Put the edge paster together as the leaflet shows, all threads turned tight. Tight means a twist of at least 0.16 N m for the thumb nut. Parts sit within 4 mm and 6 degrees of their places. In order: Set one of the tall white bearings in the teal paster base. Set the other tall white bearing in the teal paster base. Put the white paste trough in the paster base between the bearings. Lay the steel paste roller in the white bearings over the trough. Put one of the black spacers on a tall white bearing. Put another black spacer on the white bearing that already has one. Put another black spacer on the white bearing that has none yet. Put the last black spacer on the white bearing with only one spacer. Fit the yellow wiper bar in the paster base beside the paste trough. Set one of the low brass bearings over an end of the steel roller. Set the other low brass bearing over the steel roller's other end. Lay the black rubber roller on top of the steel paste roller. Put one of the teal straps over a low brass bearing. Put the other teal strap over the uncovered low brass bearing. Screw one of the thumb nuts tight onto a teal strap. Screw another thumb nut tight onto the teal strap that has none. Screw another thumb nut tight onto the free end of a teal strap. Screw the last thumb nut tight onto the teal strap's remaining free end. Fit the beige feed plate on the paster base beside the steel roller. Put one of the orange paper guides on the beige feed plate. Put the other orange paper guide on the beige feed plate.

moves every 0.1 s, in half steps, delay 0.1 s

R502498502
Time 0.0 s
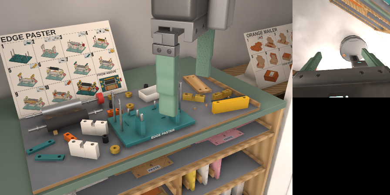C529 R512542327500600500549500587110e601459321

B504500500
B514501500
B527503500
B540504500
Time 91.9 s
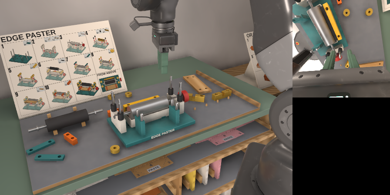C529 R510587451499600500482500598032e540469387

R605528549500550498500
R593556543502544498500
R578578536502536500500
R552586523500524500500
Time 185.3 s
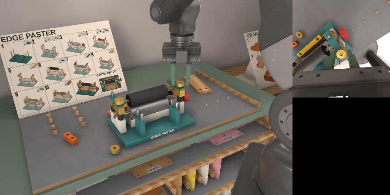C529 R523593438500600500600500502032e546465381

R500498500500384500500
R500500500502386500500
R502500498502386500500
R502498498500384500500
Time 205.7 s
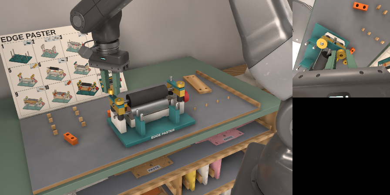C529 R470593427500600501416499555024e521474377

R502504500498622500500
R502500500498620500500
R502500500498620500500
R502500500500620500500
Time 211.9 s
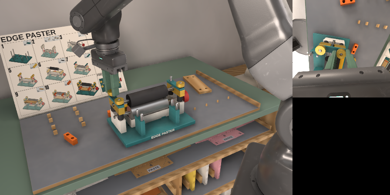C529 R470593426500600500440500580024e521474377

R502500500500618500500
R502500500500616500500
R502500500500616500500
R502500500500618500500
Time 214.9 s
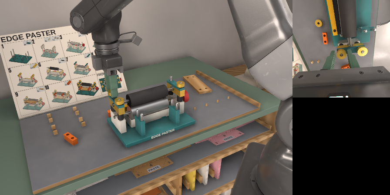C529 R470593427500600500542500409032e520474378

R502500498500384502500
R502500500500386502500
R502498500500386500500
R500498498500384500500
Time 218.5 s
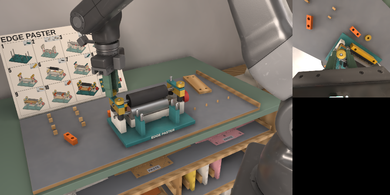C529 R470593426500600500540500592024e520474378

R502498500500618500500
R502498502500616500500
R502498502500616500500
R502498502500618500500
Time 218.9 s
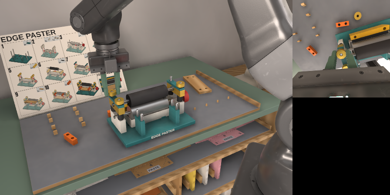C529 R470593426500600500598500518024e520474378

R502498502500618500500
R502498502500618500500
R502498502500616500500
R502498502500616500500
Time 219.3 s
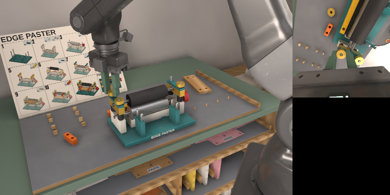C529 R470594426500600500577500436024e520474378

R502498502500618500500
R504498501500592500500
R504498499500544500500
R504498499500512500500
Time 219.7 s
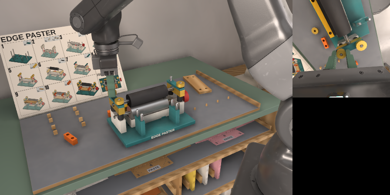C529 R470594426500600500508500400024e520474378

hold
hold
R504498499500498500510
R504498499500498500508
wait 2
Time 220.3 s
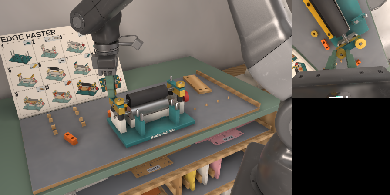C529 R470594426500600500503500400024e520474378

hold
hold
R500500500500474500500
R500500500500430500500
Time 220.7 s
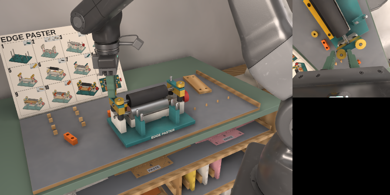C529 R470593427500600500505500400032e521474378

R502498500500396500500
R502498498500386500500
R502498498500386500500
R502500498500384500500
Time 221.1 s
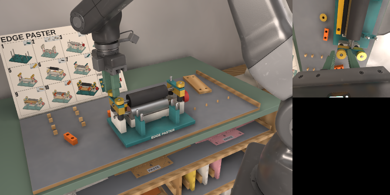C529 R470593427500600500571500430032e520474378

R502500500500384500500
R502498500500384502500
R502498500500386502500
R502498500500386500500
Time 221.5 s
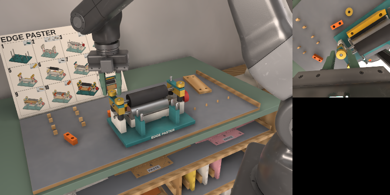C529 R470594427499600500600501508032e520474378

R502498498502384500500
R502498498502384500500
R502498498500384500500
R500500500500386500500
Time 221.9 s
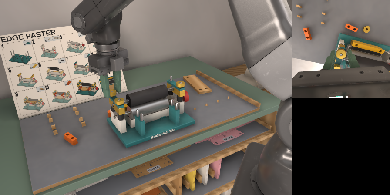C529 R470593426500600500559500581032e521474377

R502500500500386500500
R502498500500384500500
R502498500500384500500
R502498500502384500500
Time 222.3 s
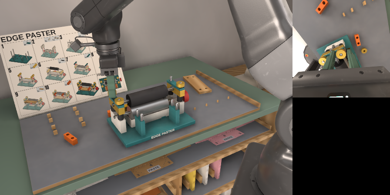C529 R470593427500600500477500597032e520474378

R502498498502384500500
R502498498500386500500
R502500500500386500500
R502500500500384500500
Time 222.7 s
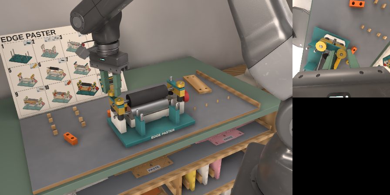C529 R470593427500600500412500547032e520474378

R502498498500410500486
R500498498500456500500
hold
hold
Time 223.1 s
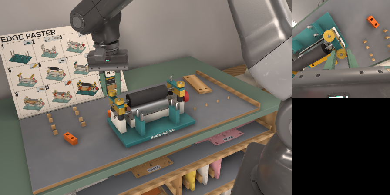C529 R470593426500600500400500497029e520474378

hold
hold
R502498500500524502500
R502500500500568502500
R502500500500600500500
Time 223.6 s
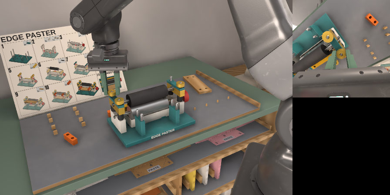C529 R470594426500600500401500510024e520474378

R502500500500610500500
R502500500500612500500
R502500500500612500500
R502500500500610500500
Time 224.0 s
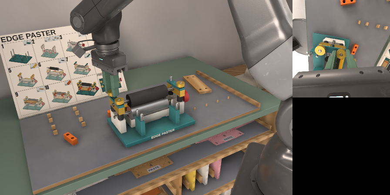C529 R470594426500600500431500573024e520474378

R502500500500610500500
R502500500500612500500
R502500500500612500500
R502500500500610500500
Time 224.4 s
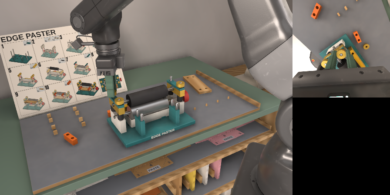C529 R470594426500600500507500600024e520474378

R502500500500610500500
R502500500500612500500
R502500500500612500500
R502500500500610500500
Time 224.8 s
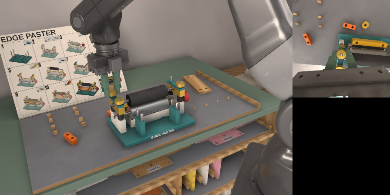C529 R470594426500600500578500563024e520474378

R502500500500610500500
R502500500500612500500
R502500500500612500500
R502500502500610500500
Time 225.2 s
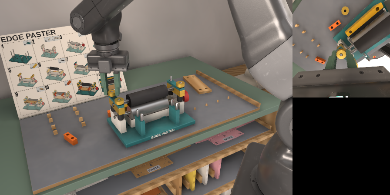C529 R470594426500600500597500475024e520474378

R502500502500610500500
R502500500500612500500
R502500500500612500500
R502500500500602500500
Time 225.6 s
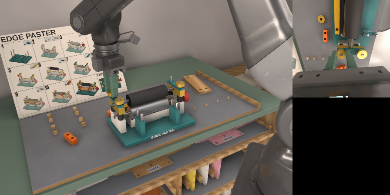C529 R470594426500600500547500412024e520474378

R502500500500584500500
R502498500500556500500
R502498500500524500500
hold
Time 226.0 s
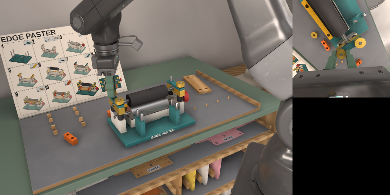C529 R470594426500600500496500400024e520474378

R502498500500500500500
hold
R502498500500500500510
R502498500500500500508
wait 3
R502500500
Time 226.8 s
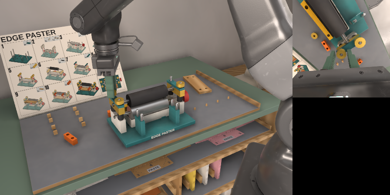C529 R470594427500600500496500400032e520474378

R502500500500476500500
R502500500500436500500
R502498498500406500500
R502498498500396500500
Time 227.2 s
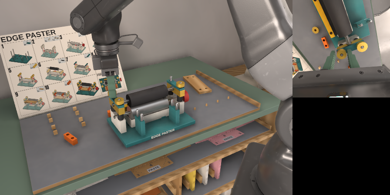C529 R470594427500600500527500404032e520474378

R502498498500394502500
R502498500500394502500
R502498500500394500500
R502500500500394500500
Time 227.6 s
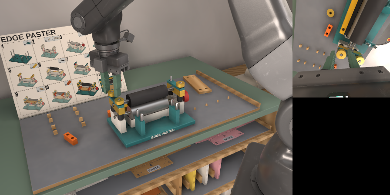C529 R470594427500600500587500451032e520474378

R502500498500418500486
R502498498500460500500
hold
hold
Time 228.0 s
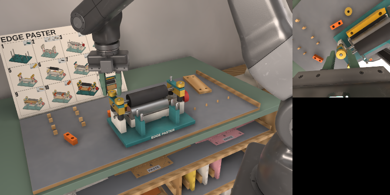C529 R470594426500600500600500496032e520474378

hold
hold
R502500500500518500500
R502500500500550500500
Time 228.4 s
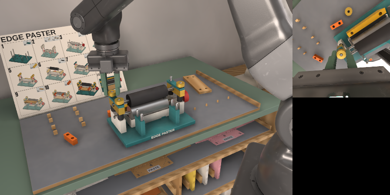C529 R470594426500600500600500496024e520474378

R502500500500572500500
R502500500500578500500
R502500500500562500500
R502498500500530500500
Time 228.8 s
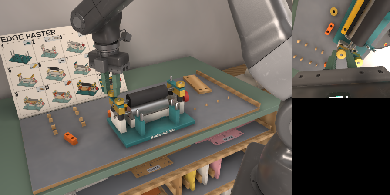C529 R470594426500600500588500452024e520474378

hold
hold
R502498500500532500500
R502498500500566500500
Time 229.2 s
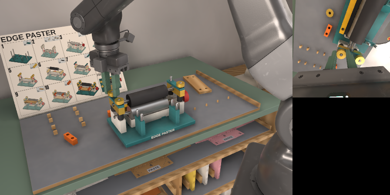C529 R470594426500600500579500439024e520474378

R502498500500580500500
R502498500500574500500
R502498500500546500500
hold
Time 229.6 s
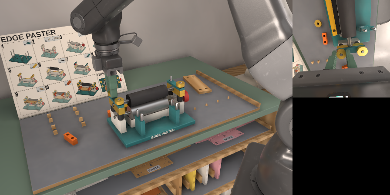C529 R470594426500600500537500407024e520474378

hold
R502498500500500500500
R502498500500506500500
R502498500500534500500
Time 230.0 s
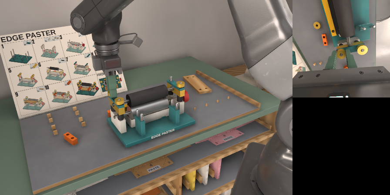C529 R470594426500600500533500406024e520474378

R502498500500562500500
R502498500500576500500
R502498500500574500500
R502498500500546500500
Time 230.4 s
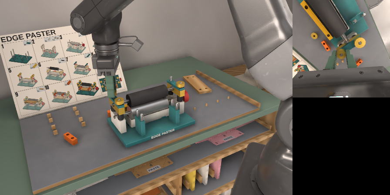C529 R470594426500600500496500400024e520474378

R502498500500518500500
hold
hold
R502498500500498500510
R502498500500498500508
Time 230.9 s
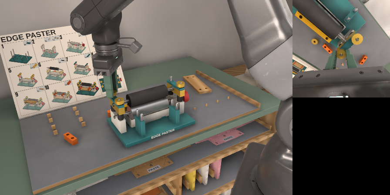C529 R470594426500600500475500403024e520474378

hold
hold
R502500500500494500500
R502500500500458500500
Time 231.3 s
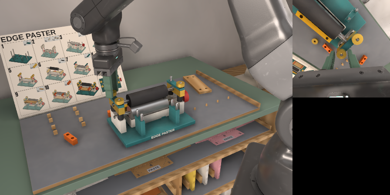C529 R470594427500600500476500403034e520474378

R502498498500418500500
R502498498500398500500
R502498498500394500500
R502500500500394500500
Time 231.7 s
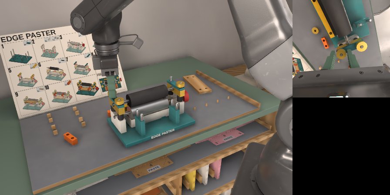C529 R470594427500600500525500403032e520474378

R502498500500394500500
R502498500500394500500
R500498498500402500486
R500500498500438500500
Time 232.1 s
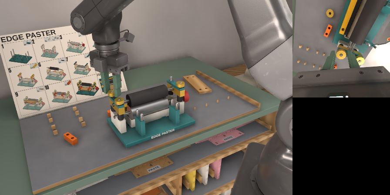C529 R470594427500600500587500450032e520474378

hold
R502498500
R502498500500500500500
R502498500
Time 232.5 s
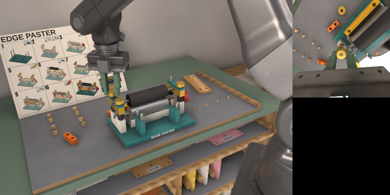C529 R470594426500600500597500475024e520474378

R502498500500506500500
R502498500500534500500
R502498500500562500500
R502498500500576500500
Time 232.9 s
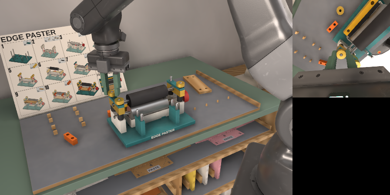C529 R470594426500600500596500471024e520474378

R502498500500574500500
R502498500500546500500
R502498500500518500500
hold
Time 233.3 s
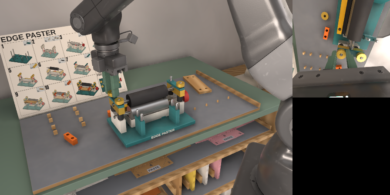C529 R470594426500600500567500426024e520474378

hold
R502498500500532500500
R502498500500564500500
R502498500500578500500
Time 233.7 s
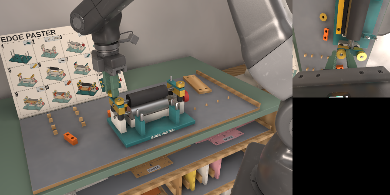C529 R470594426500600500564500423024e520474378

R502498500500574500500
R502498500500546500500
R502498500500518500500
hold
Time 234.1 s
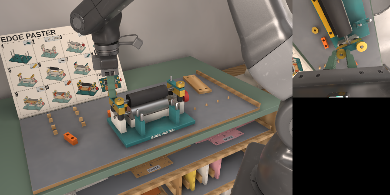C529 R470594426500600500515500401024e520474378

hold
R502498500500498500510
R502498500500498500508
R502498500500500500500
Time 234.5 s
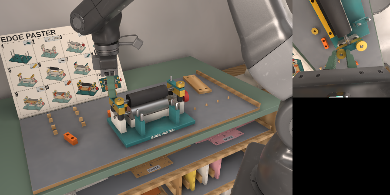C529 R470594426500600500513500401024e520474378

hold
R502498500500494500500
R502498500500456500500
R502498498500416500500
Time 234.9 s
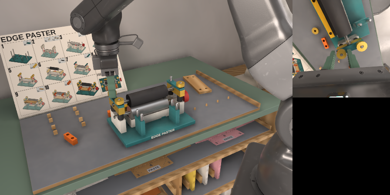C529 R470594427500600500519500402032e520474378

R502498498500398500500
R502500498500396500500
R502500500500394502500
R500498500500394502500
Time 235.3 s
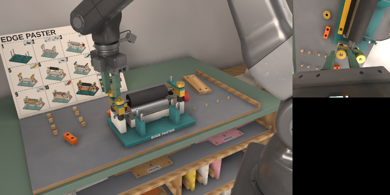C529 R470594427500600500580500441032e520474378

R502498500500394500500
R502498498500402500486
R502498498500438500500
hold
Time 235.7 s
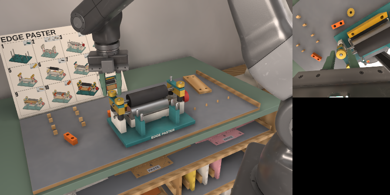C529 R470594427500600500600501509032e520474378

hold
hold
R502500500
R502500500500506500500
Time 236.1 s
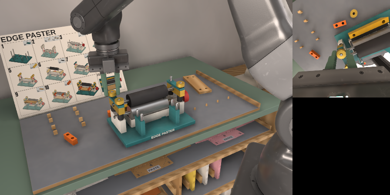C529 R470594426500600500599500513024e520474378

R502500500500532500500
R502500500500562500500
R502500500500576500500
R502500500500574500500
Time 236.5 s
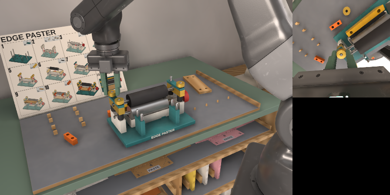C529 R470594426500600500598500482024e520474378

R502500500500548500500
hold
hold
hold
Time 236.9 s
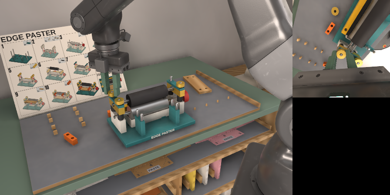C529 R470594426500600500590500455024e520474378

R502500500500532500500
R502500500500566500500
R502500500500578500500
R502500500500574500500
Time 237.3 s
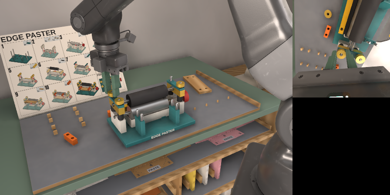C529 R470594426500600500572500430024e520474378

R502500500500546500500
R502500500500518500500
hold
hold
